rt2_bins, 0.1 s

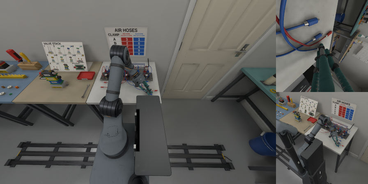R -165 -425 877, -63 32 -71, -71 -62 35, 22. Base. Head -89 52. Camera -60 94 1548, 1 -62 -79, -100 -1 0

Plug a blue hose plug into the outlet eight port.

0 128 128 126 128 128 128 212 128 128 128 128 128
